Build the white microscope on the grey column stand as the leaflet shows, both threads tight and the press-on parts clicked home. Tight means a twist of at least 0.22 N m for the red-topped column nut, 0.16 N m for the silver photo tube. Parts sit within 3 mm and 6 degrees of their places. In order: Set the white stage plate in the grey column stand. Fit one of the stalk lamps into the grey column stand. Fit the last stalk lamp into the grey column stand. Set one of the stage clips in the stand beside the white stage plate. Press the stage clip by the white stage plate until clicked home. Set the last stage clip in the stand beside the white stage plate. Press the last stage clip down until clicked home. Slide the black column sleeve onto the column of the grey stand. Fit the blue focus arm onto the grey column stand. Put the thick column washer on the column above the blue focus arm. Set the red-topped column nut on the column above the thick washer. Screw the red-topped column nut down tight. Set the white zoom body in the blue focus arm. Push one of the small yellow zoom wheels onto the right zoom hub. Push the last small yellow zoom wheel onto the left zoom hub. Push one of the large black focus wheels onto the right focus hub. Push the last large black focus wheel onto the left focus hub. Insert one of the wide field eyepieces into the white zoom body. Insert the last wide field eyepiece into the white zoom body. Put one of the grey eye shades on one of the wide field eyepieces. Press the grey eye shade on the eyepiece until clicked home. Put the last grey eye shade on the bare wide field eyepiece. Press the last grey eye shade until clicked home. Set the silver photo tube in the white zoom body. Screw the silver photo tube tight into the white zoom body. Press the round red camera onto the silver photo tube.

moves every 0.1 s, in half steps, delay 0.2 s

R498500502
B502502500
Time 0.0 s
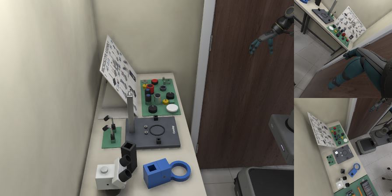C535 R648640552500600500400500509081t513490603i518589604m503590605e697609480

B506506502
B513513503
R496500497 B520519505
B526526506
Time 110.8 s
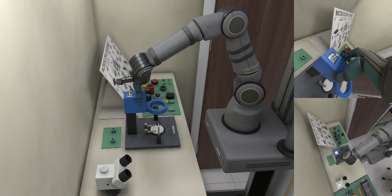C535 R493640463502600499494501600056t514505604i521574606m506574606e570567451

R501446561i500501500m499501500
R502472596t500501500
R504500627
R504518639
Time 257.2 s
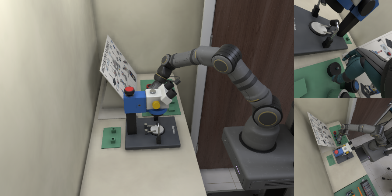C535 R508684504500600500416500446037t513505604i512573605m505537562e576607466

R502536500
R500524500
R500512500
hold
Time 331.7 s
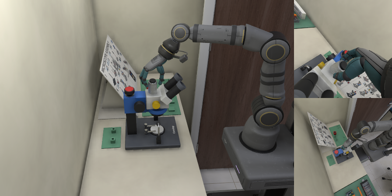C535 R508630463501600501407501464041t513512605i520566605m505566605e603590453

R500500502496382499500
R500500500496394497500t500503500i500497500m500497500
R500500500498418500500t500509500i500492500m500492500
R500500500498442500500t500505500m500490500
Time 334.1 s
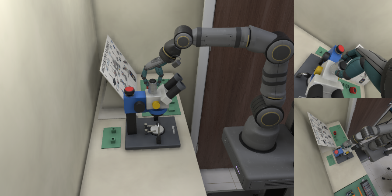C535 R507630463501600500414501551026t513520604i520559605m505560605e609589449

R498500500502624500500
R498500500502624500500
R500500500502614500500
R500500500500600500500t502516496i499491498m499491497
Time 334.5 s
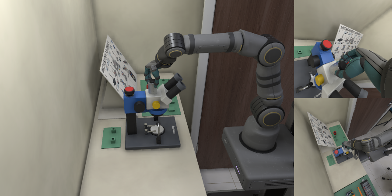C535 R507630463500600500462500593026t513520604i520559605m505559605e595593448

R500500500500568500500t501506499i500497499m500497499
R500500500500536498500t500499500i500501500m500501500
R500500500500494498500t500499500i500502500m500502500
R500500500500462500500t500498500i499502500m500502500
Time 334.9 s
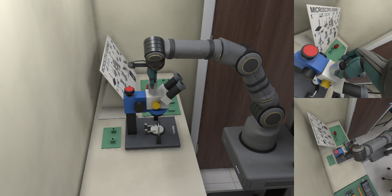C535 R507630463499600500517500599028t513519605i521559605m505560605e582599446

R500498500500434500500t500498500i500502500m500502500
R502498500500414500500t500494500i500505500m500505500
R500498502500396500500i500505500m500505500
R502500502500384500500m500503500
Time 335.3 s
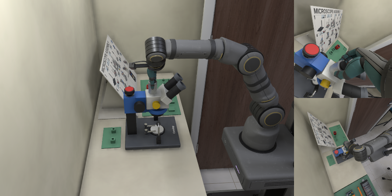C535 R507630463500600500493500600033t513517605i520562605m505563605e591594447

R500498500500376500500i499501500
R500498500500374502500
R500498502498374502500
R499498504498374502500
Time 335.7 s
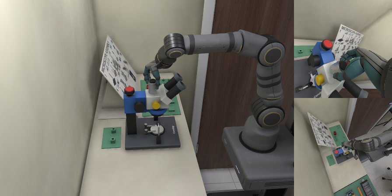C535 R507630463501600500429501571042t513512605i520566605m505567605e607589449

R499498506500374502500
R497498504500374502500
R497498504498374502500
R496498501498372502500
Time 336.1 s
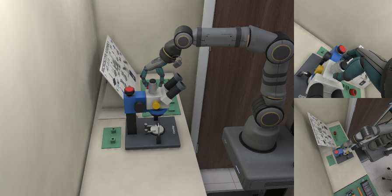C535 R508630463501600501400501502042t513512605i520566605m505567605e609589451

R496498501498372502500
R498498502498372500500
R498500502498382500500
R500500502498396500500t500503500i500497500m500497500
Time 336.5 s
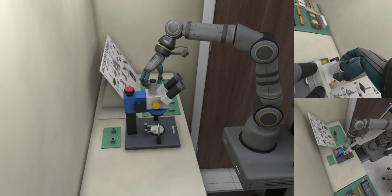C535 R507629463500600501427501432042t513512605i520566605m505567605e595593456

R500502502498420500500t500509500i500492500m500492500
R502502500498442498500t500503500i500499500m500499500
R502502502498468498500t500511498i500496499m500496499
R500500500t501518495i499493498m500493497
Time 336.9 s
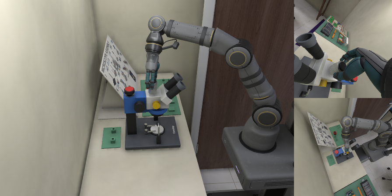C535 R507629463499600501478500402033t513516605i520562605m505562605e580602463

Rt502524493i499489498m500489497
Ri499490498
Rt502522493i499489498m500489497
R500498498500506500500
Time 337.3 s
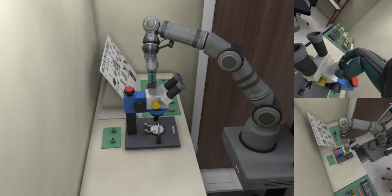C535 R507630463500600500488500401027t513520604i520559605m505560605e578604464

R498498498500532500500t502523493
R498498498500562500500
R500498498500592500500
R500500498500610500500
R500500500500620500500
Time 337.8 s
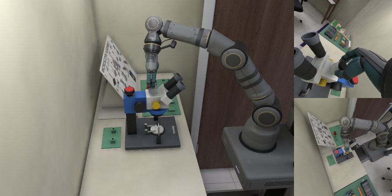C535 R507630463500600500459500409027t513520604i520559605m506559605e587597460

R500500500500624500500
R500500500500624500500
R500500500500624500500
R500500500502624500500
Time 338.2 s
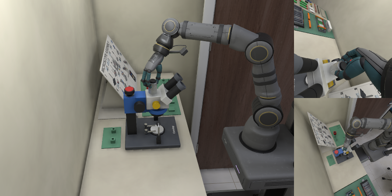C535 R507630463501600500412501452027t512520604i520559605m506559605e604590453

R500500500502622502500
R498500500502622502500
R498500502502624500500
R498500502502624500500
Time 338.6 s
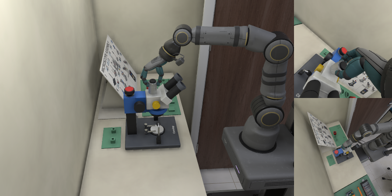C535 R508630463501600499403501525026t512521604i520559605m506560605e611589450

R498500502502624500500
R500500502502624500500
R500500502502624500500
R500500502502614500500
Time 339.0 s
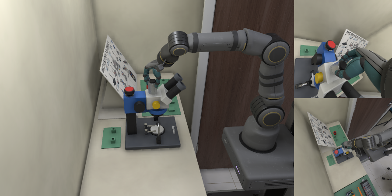C535 R507630463500600499446501584027t513521604i520560605m506560605e600591448

R500500502502600498500t502517495i499492498m499492497
R502500502500568498500t501506499i500497500m500497500
Rt500499500i500501500m500501500
R502500500500494500500t500499500i500501500
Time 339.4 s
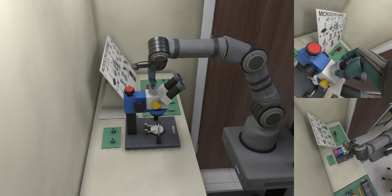C535 R507630463500600500510500599027t513521604i520560605m505560605e583599445

R500500500500462500500t500499500i500502500m500502500
R500500502500434500500t500498500i500502500m500502500
R500498502500414500500t500493500i500505500m500506500
R500498502500396500500m500506500
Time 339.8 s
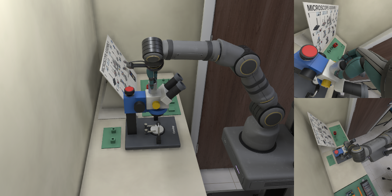C535 R507630463500600500499500600032t513518605i520562605m506563605e587596446

R502498500500384500500i499502500m500503500
R502500500500376500500m500499500
R500498500500374502500t499500500
R500498502498372502500m500499500
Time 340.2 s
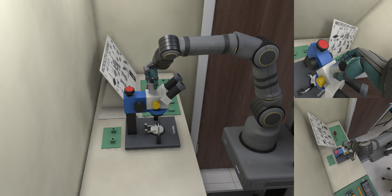C535 R507630463501600500445500583042t513512604i520566605m506568605e604590449

R499498504498374502500
R497498504498374502500
R497496504500374502500
R495496503500372502500
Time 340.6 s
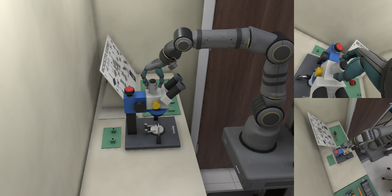C535 R508630463501600500402501521041t512512604i520566605m506566605e610589450

R496498501498372502500
R496498501498370502500
R498500500496372501500
R498500500498382500500e398550554
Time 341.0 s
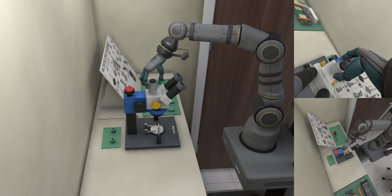C535 R508630463501600501415501447041t512512604i520566605m506566605e599592454

R500500500498396500500t500503500i500497500m500497500
R500500502498420500500t500508500i500495500m500492500
R502500502498442498500m500495500
R500502502498468498500t500505500i500495500m500495500
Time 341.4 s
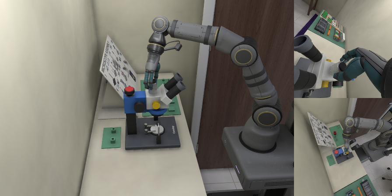C535 R507630463499600501469501405038t512514605i520564605m506565605e583600463

Rt500499500i501495500m500495500
Rt500504499i500498499m500498499
R500500500t501514497i500495499m500495498
Rt502524493i499492497m499492496
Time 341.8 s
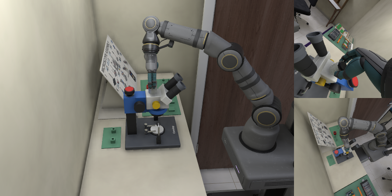C535 R507630463500600500488500401030t513517605i520559606m506559606e578604464

R500498500500506500500t502525492i499490497m499490496
R500498498500532500500t502525492i498489497m499489496
R500498498500562500500
R500498498500592500500
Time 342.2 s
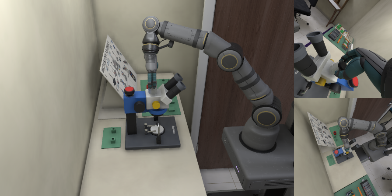C535 R507630463500600500486500401026t513520604i520558605m505559605e580603464

R500498500500606500500t502521494i499491498m500490497
R500498500500592502500t502523493i499490498
R500498500500568502500t503524492i499489497m500489496
R498498500500550500500
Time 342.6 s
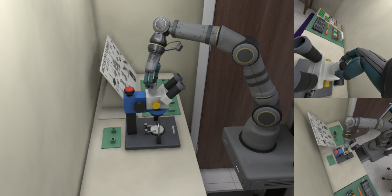C535 R507630463500600500432500427027t512519604i520558605m505559605e595593457

R498498500500542500500
R498498500500542500500
R500498500500546500500
R500500500502568500500
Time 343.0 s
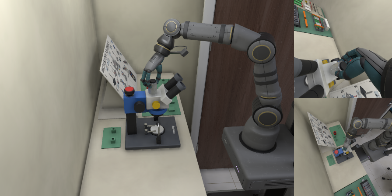C535 R507630463500600500414500449026t512520604i520558605m505559605e602591454

R500500500502594500500t503522494i499491498m500490497
R500500500502614500500t503523493i498490497m500489496
R500500500500620500500t503524492i498489497m500488496
R500500500500622500500t503523493
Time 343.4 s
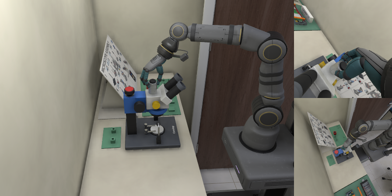C535 R507630463501600500400501498026t512520604i520559605m505559605e610589451

R500500500500622500500
R500500502502624500500
R500500502502624500500
R500500502502624500500
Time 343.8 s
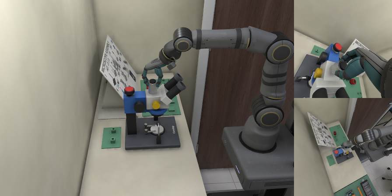C535 R507630463500600499419501558026t512520604i520559605m505559605e607589449

R500500502502624500500
R500500500502614498500
R500500500500598498500t502518495i499491498m500491497
R500500500500568498500t501506499i500497499m500497499
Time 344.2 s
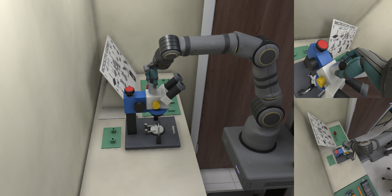C535 R507630463499600500481500598026t513520604i520559605m505559605e590595447

Rt500499500i500501500m500501500
R502500500500494500500t500499500i500501500m500501500
R502500500500462500500t500498500i500502500m500501500
R502498500500434500500t500498500i500502500m500502500
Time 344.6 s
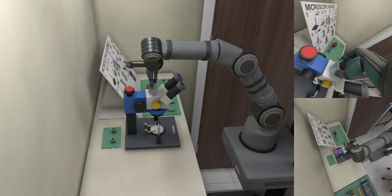C535 R507630463500600500518500598029t512519605i520560605m505561605e582599446

R500498500500414500500t500493500i500506500m500506500
R500498502500396500500m500506500
R500500502500384500500t500496500m500503500
R500500502500376500500i500501500
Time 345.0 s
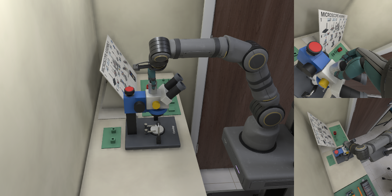C535 R507630463500600500478500597038t512515605i520565605m505565605e595592448

R500500500500374500500i500499500
R500498502500374502500
R500498502498374502500
R499496504498374502500
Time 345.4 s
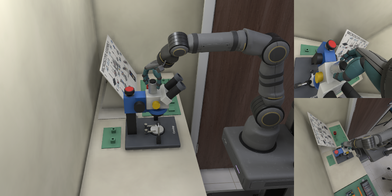C535 R508630463501600500417501556042t512512605i520566605m505567605e609589449

R497496504498372502500
R497498504498372502500
R496498501498372502500
R496498501498372502500
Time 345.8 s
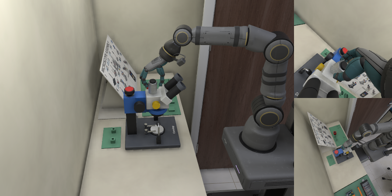C535 R508630463501600501402501483042t512512605i520566605m505567605e607590452

R498498502498374502500
R498500502498382500500
R500500502498396500500t500503500i500497500m501497500
R500502502498418498500t500509500i500492500m501492500
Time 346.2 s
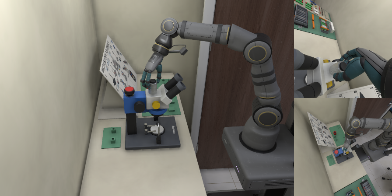C535 R507630463500600501441501419042t512512605i520566605m505567605e590595459

R502502502498442498500t500503500i500499500m500499500
R500502500498468498500t501511498i499495499m500495498
R500500500t500499500i500497500m500496500
Ri500496500
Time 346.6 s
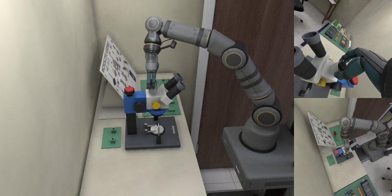C535 R507630463500600500485500401033t513517605i520562605m505562605e579603464

Rt500503499i500500501m500500501
Rt501515497i499497499m500497498
Rt502524494i499492498m499493497
Rt502525493i499490497m499491496
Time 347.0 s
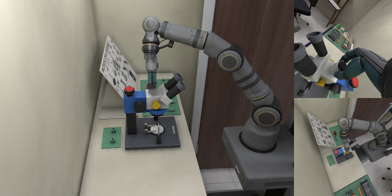C535 R507630463500600500488500401030t513517604i520559606m506560605e578604464

R500498498500516500500i499488497m499489496
R498498498500546500500t502524492
R498498498500580500500
R500498498500604500500m500490497
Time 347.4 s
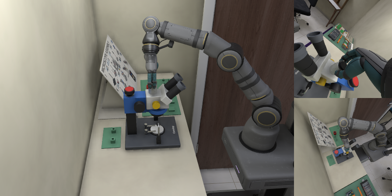C535 R507630463500600500483500401026t513520604i520559605m505559604e581602463

R500500500500602502500
R500500500500580502500
R498498500500556502500
R498498500500544500500
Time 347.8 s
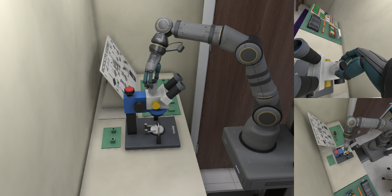C535 R507630463500600500432500427026t512520604i520559605m505559605e596592456

R498498500500542500500
R498500500502540500500
R500500500502556500500
R500500502500582500500
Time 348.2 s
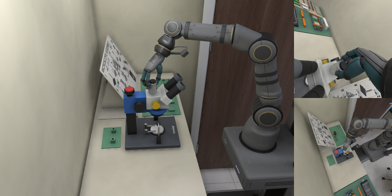C535 R507630463500600500414500449026t512520604i520559605m505559605e603590454

R500500502500606500500
R500500502500618500500
R498500500500606500500
R498498502502582502500t504523493m500488496
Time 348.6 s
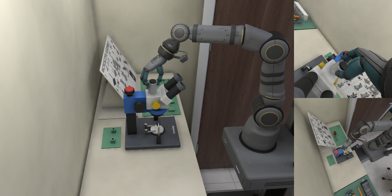C535 R508630463501600500400501497026t512521604i520559605m505560605e610589450

R498498502502558500500
R500500502502546500500
R500500502500542500500
R500500502500540500500
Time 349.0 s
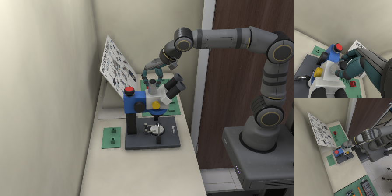C535 R507630463500600500411500545026t512520604i520559605m505559605e610589449

R500500500500556500500t503522493m500489496
R500500500500582500500
R500500500500592500500
R498500500500578500500t503521493
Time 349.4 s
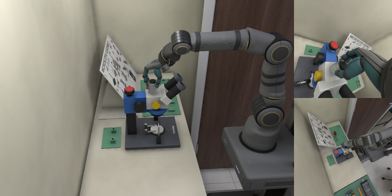C535 R507630463500600500428500569026t513520604i520559605m505559605e605590449

R500500500500556500500
R500500502500544500500
R500500502500540500500t503522493
R500500500500540500500
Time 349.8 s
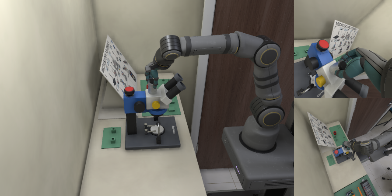C535 R507630463500600500465500594026t513520604i521559605m505559605e596592448

R500500500500550500500
R500500502500568500500
R500500500500568500500t501512497i499494499m500494498
R500500500500548498500t499500500i500500501m500500501
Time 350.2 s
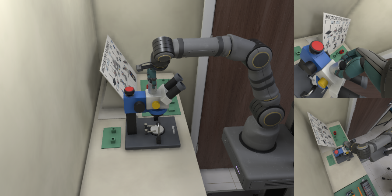C535 R507630463500600500499500600026t514520604i521559605m505559605e588596447

R500500500500512498500t500499500i500501500m500501500
R500500502500476500500t500499500i500501500m500501500
R500500502500446500500t500498499i500502499m500502499
R502500502500424500500t500498500i500503500m500503500
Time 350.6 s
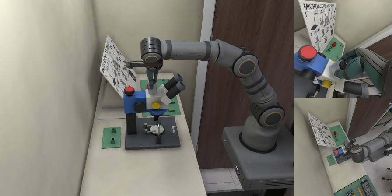C535 R507630463500600500517500599030t513518605i521561606m505561605e583599446

R500500500500406500500t500493500i500506500m500507500
R500498500500390500500i499504500m500504500
R500498500498380500500t500496500m500502500
R502498500498374500500t499499500
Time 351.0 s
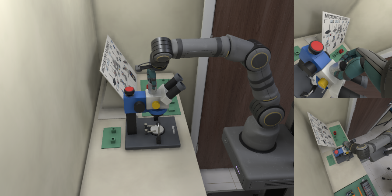C535 R507630463500600500462500592041t513513604i521566606m505567605e597592448

R502498502498372502500
R500498502500372502500
R497498504500374502500t500501500
R497498504500374502500
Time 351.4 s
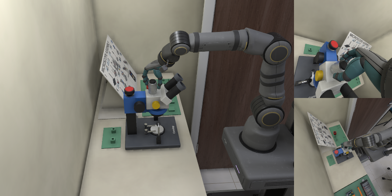C535 R508630463501600500412501548042t513512604i520566605m505566605e610589449

R497498504498374502500
R497496504498372502500
R496496501498372502500
R496498501498372502500
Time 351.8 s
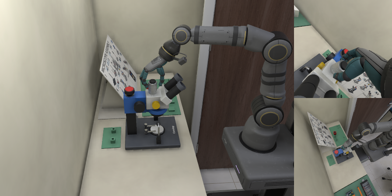C535 R508630463501600501407501464041t513512604i520566605m505566605e605590452

R498500500496378499500
R498500502496388499500
R500500502498406498500t500506500i500494500m500495500
R500502502498430500500t500510500i500490500m500490500
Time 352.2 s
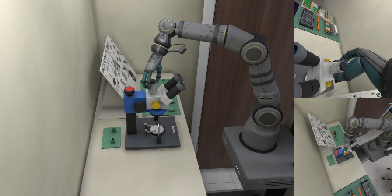C535 R507630463500600501448501414041t513513604i520566605m505566605e588597460

R502502500498456498500t500506500i500497500m500497500
R502502500498478498500t500499500i500499500m500499500
R500500500t500505499i500496499m500498499
R500500500500498500500t501514497i499491498m500492498
